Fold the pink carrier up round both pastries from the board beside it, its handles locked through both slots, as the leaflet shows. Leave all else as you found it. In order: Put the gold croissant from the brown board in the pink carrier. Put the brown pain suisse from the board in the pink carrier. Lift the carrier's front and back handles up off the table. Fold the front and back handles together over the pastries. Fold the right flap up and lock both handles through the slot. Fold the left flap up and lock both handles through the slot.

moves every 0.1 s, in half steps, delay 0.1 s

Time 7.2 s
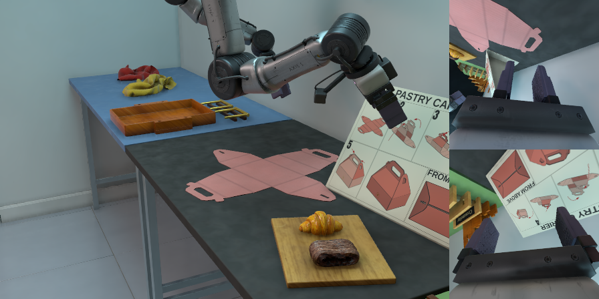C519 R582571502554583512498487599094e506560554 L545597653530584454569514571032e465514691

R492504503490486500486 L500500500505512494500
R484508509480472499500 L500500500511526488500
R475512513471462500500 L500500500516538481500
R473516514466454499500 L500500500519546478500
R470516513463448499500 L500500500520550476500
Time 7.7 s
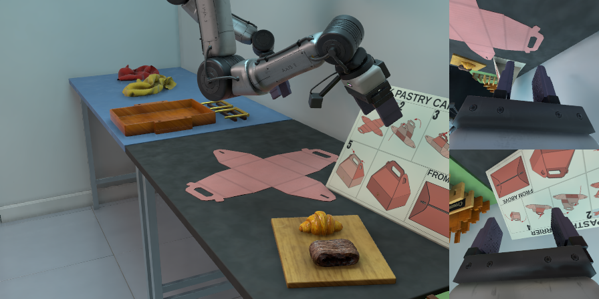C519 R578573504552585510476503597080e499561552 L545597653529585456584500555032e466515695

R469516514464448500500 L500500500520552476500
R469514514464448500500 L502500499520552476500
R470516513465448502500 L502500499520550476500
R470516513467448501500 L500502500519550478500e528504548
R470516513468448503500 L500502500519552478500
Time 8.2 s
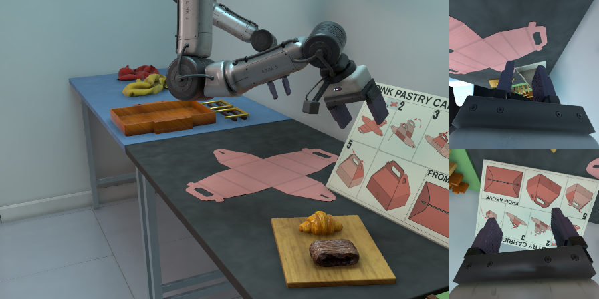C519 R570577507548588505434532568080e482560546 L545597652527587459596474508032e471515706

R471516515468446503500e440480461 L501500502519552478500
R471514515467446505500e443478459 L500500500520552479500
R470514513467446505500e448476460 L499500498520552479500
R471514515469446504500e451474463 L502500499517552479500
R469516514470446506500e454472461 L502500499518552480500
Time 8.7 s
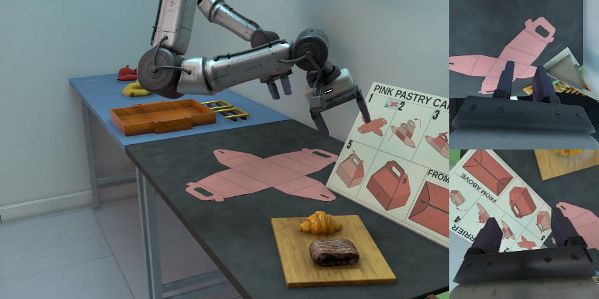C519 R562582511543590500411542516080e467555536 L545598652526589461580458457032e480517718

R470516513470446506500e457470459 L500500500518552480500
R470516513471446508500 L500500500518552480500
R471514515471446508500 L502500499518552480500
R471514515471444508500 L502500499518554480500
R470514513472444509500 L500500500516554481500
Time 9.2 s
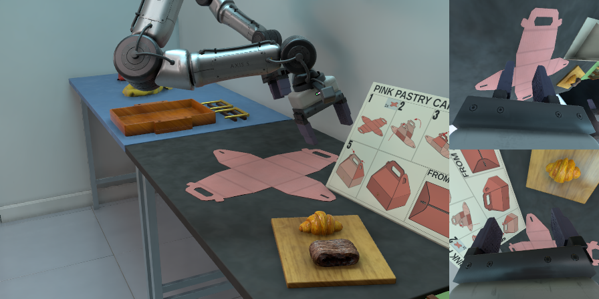C519 R554586515538592495415533459080e456546526 L545598652524590465541457419032e491519728

R469516514475446510500 L500500500518552483500e557510534
R470516513475446510500 L500500500518552483500
R470514513474444511500 L502502499516554481500
R471514515474444511500 L502502499516554481500
R471514515476444511500 L501500502518554483500
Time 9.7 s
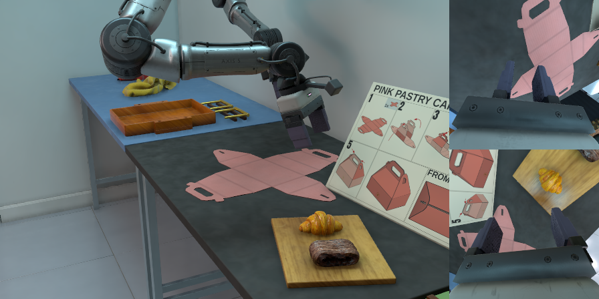C519 R546590519533594490446510416080e450537515 L545598652523592467489469406032e505522736

R470516513477444513504 L501500502516554484500
R471524508477444513500 L502500499516554484500
R472540502477446513500 L500500500516554484500
R481566486484460511500 L500500500516554484500
R493588468492478506500 L500500500515552487500
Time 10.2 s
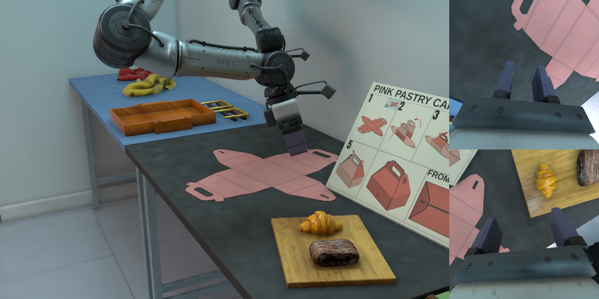C519 R539598521528595485495486401082e450530507 L545598652521593470440488421032e520524740

R503586444 L502500499512542489500
R506568431500498500500 L502500499509530492500e537506504
R506542431 L499502498505516497500
R506524445 L500500500502506499500
R503510469
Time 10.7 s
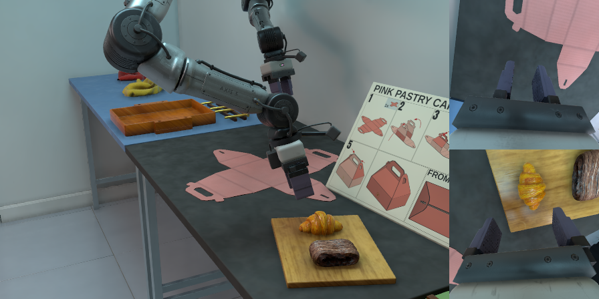C519 R540616505528595485501484401084e455532505 L546598652520594472419500441032e530526741

L500500500
hold
hold
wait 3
R499500503
hold
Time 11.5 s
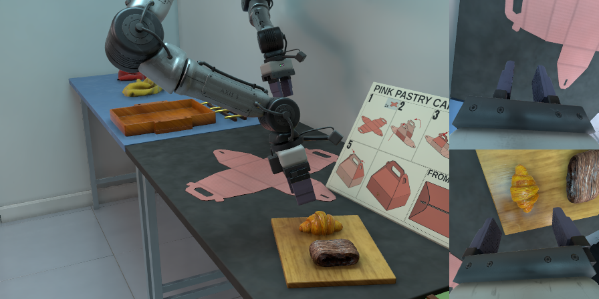C519 R540616503528595485501484401084e456532504 L546598652520594472419500441032e530526741

hold
hold
R517518493498498501500
R534538486497496499500
R545548484499494498500
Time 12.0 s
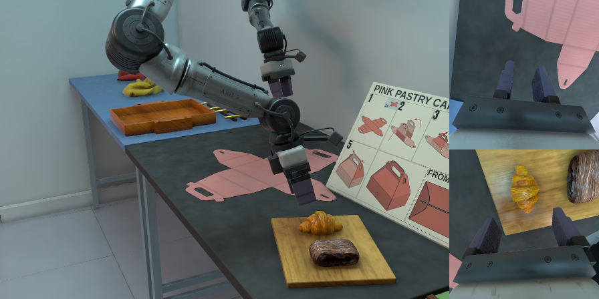C519 R541618503527595485502484401084e457533505 L545598652520594472419500441032e530526741

R539552486498494501500
R528548488
R518540495
R507522495
hold
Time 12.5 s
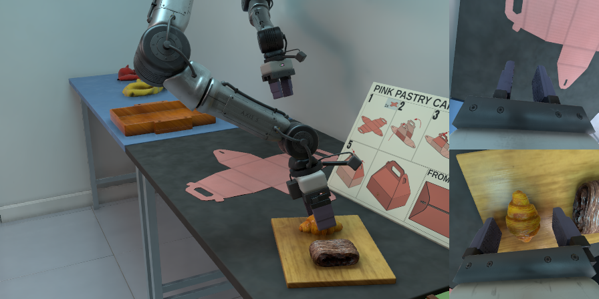C519 R550630499528595485505483402084e469541509 L546598652520594472419500441032e530526741

hold
R498500501500500500460
R500502500500500500460
R500502500500500500460
hold
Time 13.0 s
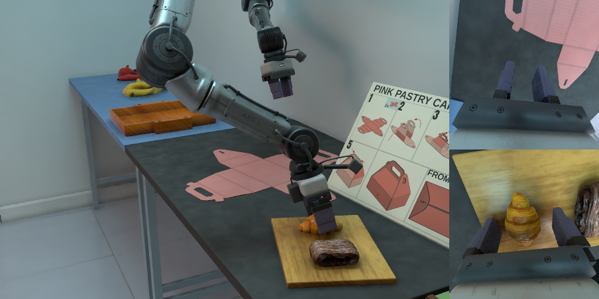C519 R550631499528595485505483402084e470541509 L546598652520594472419500441032e530526741

R500500500500500500466
hold
hold
hold
hold
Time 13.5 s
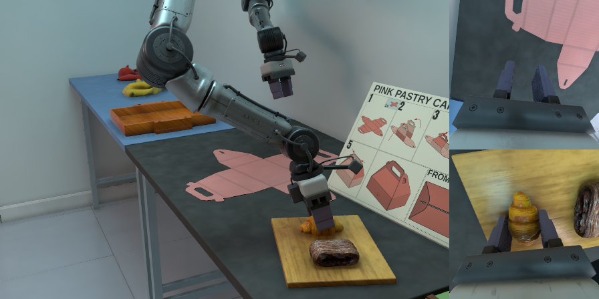C519 R550632499528595485505483402044e470541509 L546598652520594472419500441032e530526741

hold
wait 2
R500480500
R499458503
R499442506
R497436514
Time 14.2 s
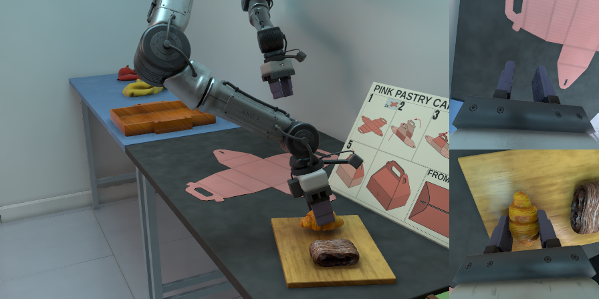C519 R550627499528595485505483402041e468540508 L546598652520594472419500441032e530526741

R492444534
R486460553
R487476552
R492488537
R496496519
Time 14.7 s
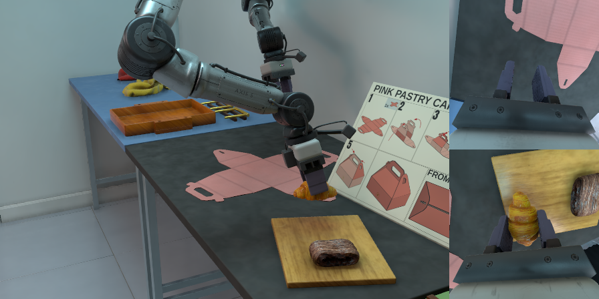C519 R548615509528595485505483402041e461536507 L546598652520594472419500441032e530526741

hold
hold
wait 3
R499500498
hold
hold
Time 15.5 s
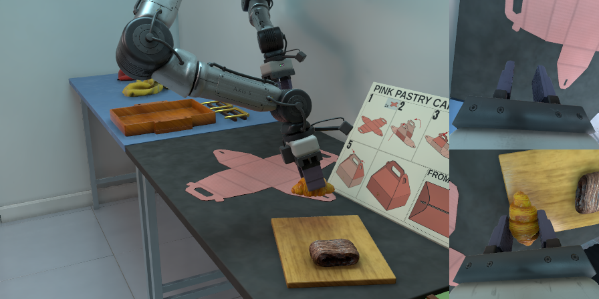C519 R547614511528595485505483402041e460536507 L546598652520594472419500441032e530526741

hold
R494500526502496499500
R487500555503490501500
R478502585503484501500
R476500599503482501500
R473500606503482501500
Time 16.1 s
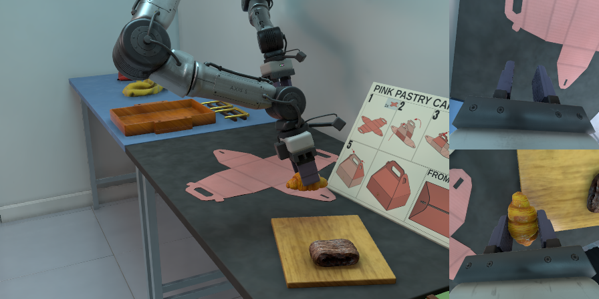C519 R544614521529595488512484402041e458538510 L546598652520594472419500441032e530526741

R474502607504482499500
R473502606506480501500
R473500606504480502500e491516533
R475500605503482501500e493518536 L500500500
R474502607504482499500
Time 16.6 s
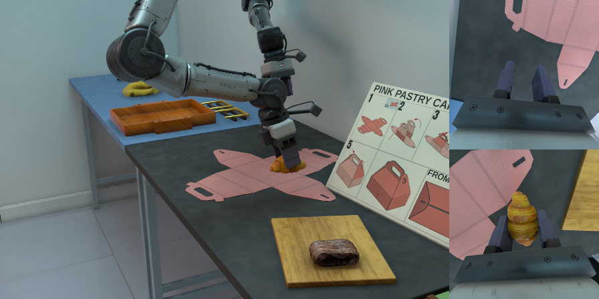C519 R537614550530595496529487405041e454542519 L546598652520594472419500441032e530526741

R474502607506482501500
R473500606504480502500
R473500606503480501500
R473502606504482499500
R474504603504482499500
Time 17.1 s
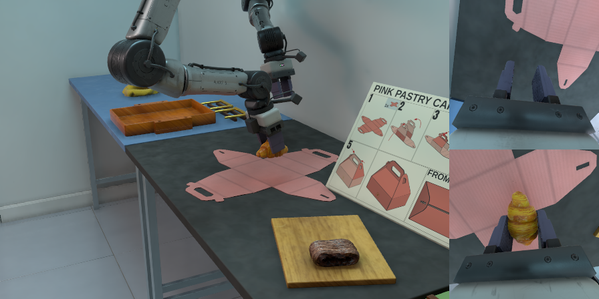C519 R530615579529596505545491411041e452547532 L546598652520594472419500441032e530526741

R474510600503482501500
R478530585503484501500
R484552565503488501500
R492566534503494501500
R496570512
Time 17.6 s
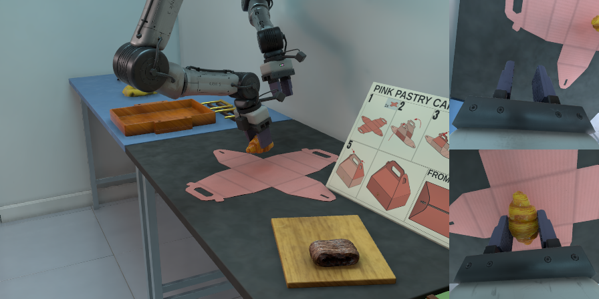C519 R524621603528595512558493419041e452552546 L546598652520594472419500441032e530526741

R499558498
R501540497500500500527
R500520500
R500506500
hold
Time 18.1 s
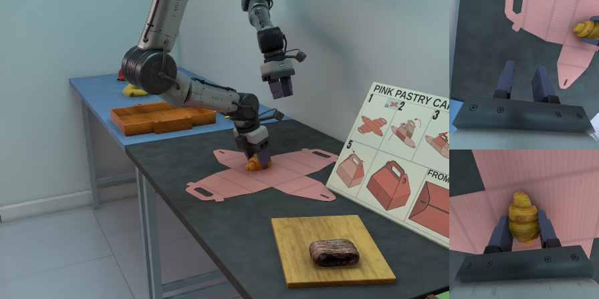C519 R524634604527595512559494419045e456554550 L546598652520594472419500441032e530526741

hold
hold
hold
hold
R497474499
R496446498
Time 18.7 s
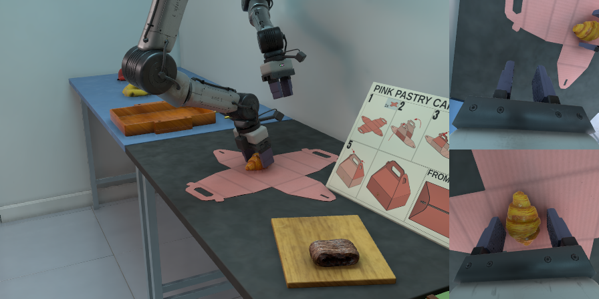C519 R524634604527595512559494419068e456554550 L546598652520594472419500441032e530526741

R494426492e480486475
R498422479500502500514e480484468
R503434452497506499500e481480458
R507454422497512499500e484478445
R513476402497514499500
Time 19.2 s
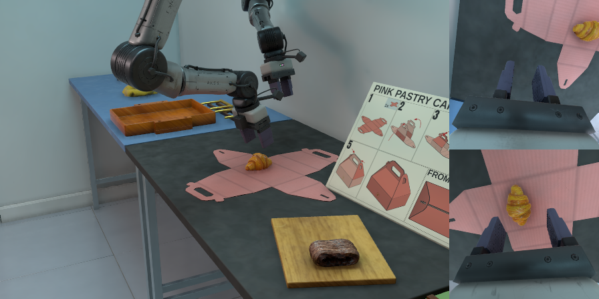C519 R523617599528595511557493418068e451550542 L546598652520594472419500441032e530526741

R516492392497514499500
R516498392497514499500
R516498392497514499500
R516500389496516498500
R516500389496516498500
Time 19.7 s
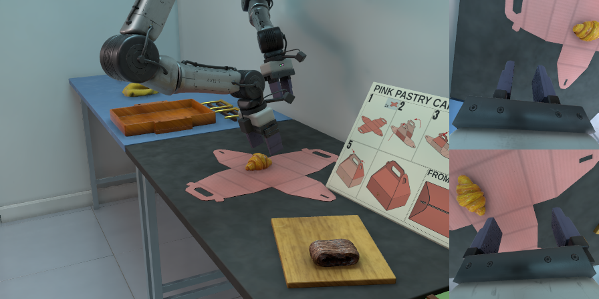C519 R527614571529596506546491412082e449543525 L546598652520594472419500441032e530526741

R515500391497514499500
R515498391496514501500
R516498392494514499500
R514498393496514498500
R515500391497516499500
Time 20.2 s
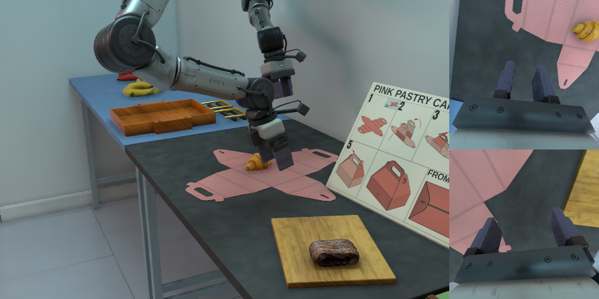C519 R531613542530595498533487407082e450534511 L546598652520594472419500441032e530526741

R515498391497516499500
R516498392497514499500
R514498393497514499500
R515498391496514498500
R513500392496514498500
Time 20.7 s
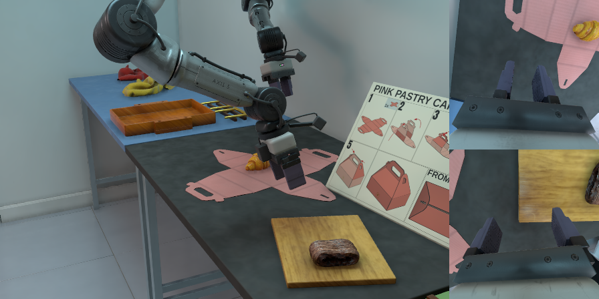C519 R535613513530595492520485403082e453526500 L546598652520594472419500441032e530526741

R514500393497514499500
R515502395497514499500
R515508398497510499500
R510514406498506501500
R508516424
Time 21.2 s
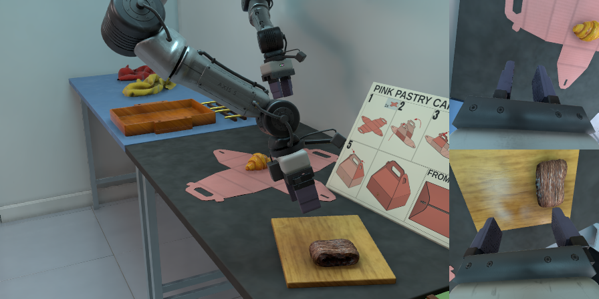C519 R539613484530594486508482402082e459522494 L546598652520594472419500441032e530526741

R507514447
R504510473
hold
R500500500
hold
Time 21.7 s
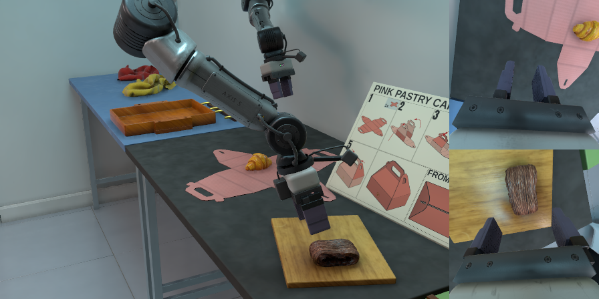C519 R540616471529594485507482402082e464522492 L546598652520594472419500441032e530526741

R504502499
R519518496
R538534491499500498500
R546546490
R545550488500498500500
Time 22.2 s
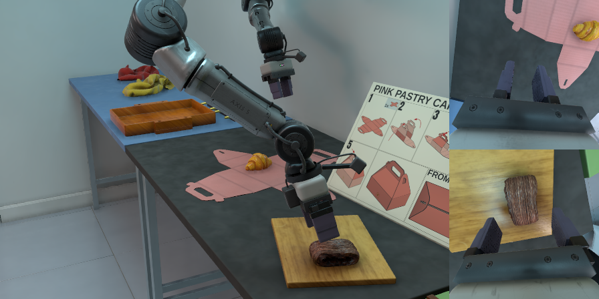C519 R546621470530594485507482402082e468526494 L546598652520594472419500441032e530526741

R534548489
R520540491
R505524497
hold
R499500498
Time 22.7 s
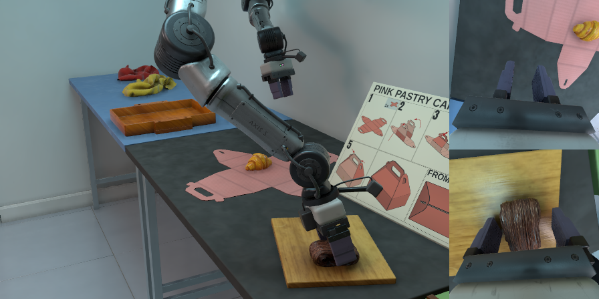C519 R552631468530594485508482402082e480534498 L546598652520594472419500441032e530526741

R500500500498500501461
hold
R500500500500500500500
hold
hold
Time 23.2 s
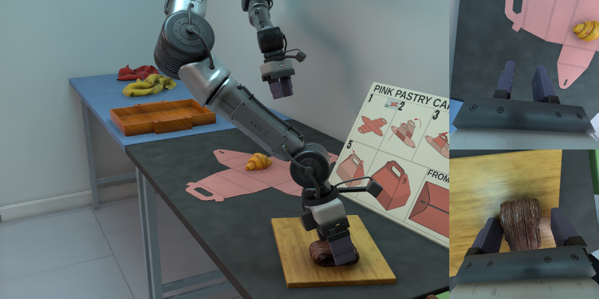C519 R552631468530594485508482402074e480534498 L546598652520594472419500441032e530526741

hold
hold
hold
hold
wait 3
R500482500
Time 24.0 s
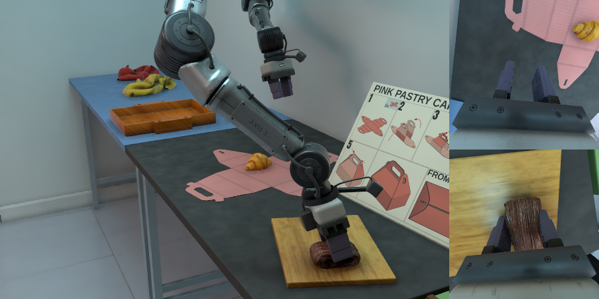C519 R552631468530594485508482402045e480534498 L546598652520594472419500441032e530526741

R498460501
R498442504
R497434514
R496444537
R494460555
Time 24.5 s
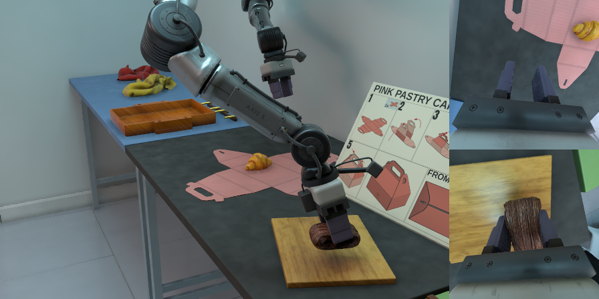C519 R552620470530594485508481402045e474529494 L546598652520594472419500441032e530526741

R494478555
R496488539
R499494520
hold
hold
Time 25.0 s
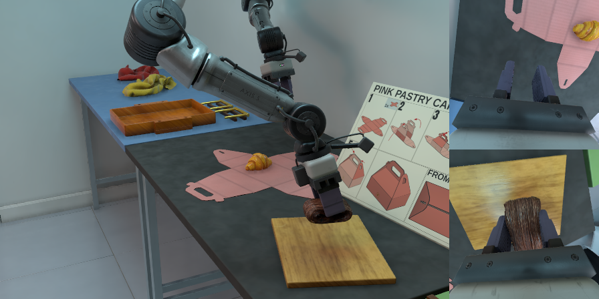C519 R550614481530594485508481402045e467526494 L546598652520594472419500441032e530526741

hold
R496502527502496499500
R491502557502492499500
R487502587503488501500
R487502601503486501500
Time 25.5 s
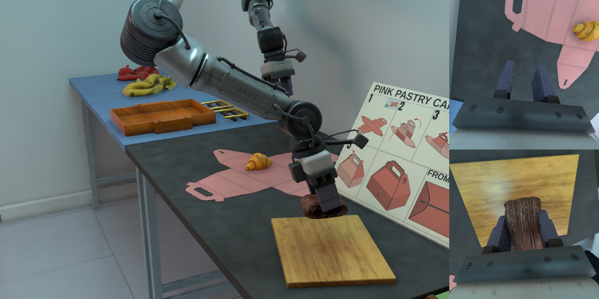C519 R549614489531594487512482402045e466527495 L546598652520594472419500441032e530526741

R487500608503484501500
R485500609503484501500
R485502609503484501500e490516521
R485502609504484499500e493520525
R485500609504482499500
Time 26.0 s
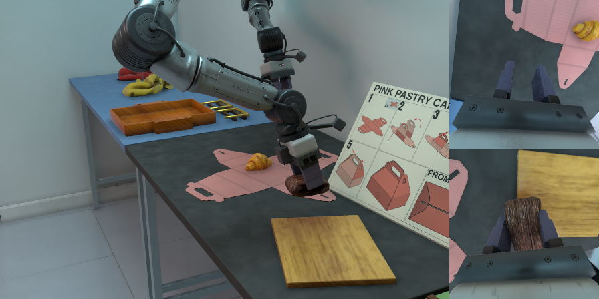C519 R545614518532595494526485405045e461531501 L546598652520594472419500441032e530526741

R484502611504484502500
R485502609504484502500
R488500610504484499500
R487500608503484501500
R484502611503484501500
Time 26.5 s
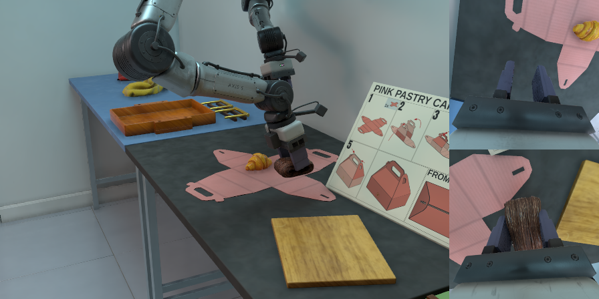C519 R541614547532595502540488409044e459539511 L546598652520594472419500441032e530526741

R485502609503484501500
R484500608506484501500
R486504607506484501500
R485510602503484501500
R488530588503486501500
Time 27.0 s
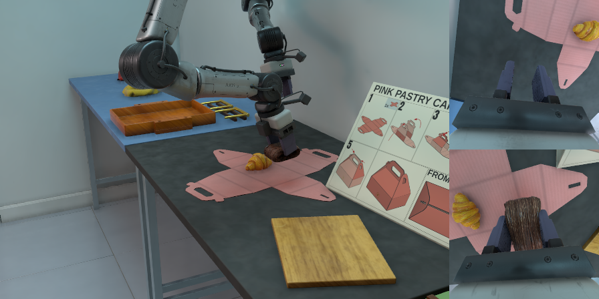C519 R537615576530595509553491416044e459547525 L546598652520594472419500441032e530526741

R490550567503490501500
R495566535
R496570512500498500500
R500558500
R501540497500500500522
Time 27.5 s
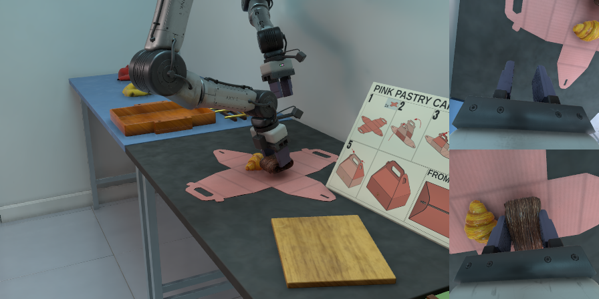C519 R536630588529595512559492419044e462553536 L546598652520594472419500441032e530526741

R500520500
R500508500
hold
hold
hold
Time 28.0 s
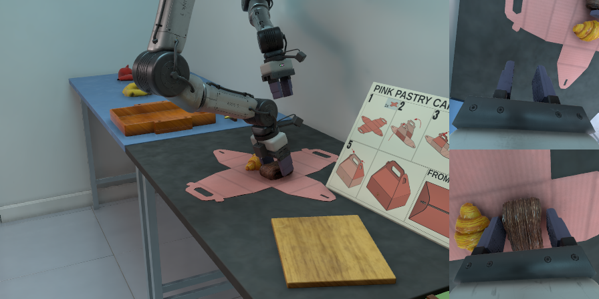C519 R536635588529595512559492419066e464554538 L546598652520594472419500441032e530526741

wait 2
R497472499498496501500 L505508497501500502500
R493442497496490501465 L513518494505500504500
R487424492494480502500e492482457 L520528486509500506500
R477422487492472503500e496478445 L525534483510500508500
R461444476488460503500 L529540482511500509500
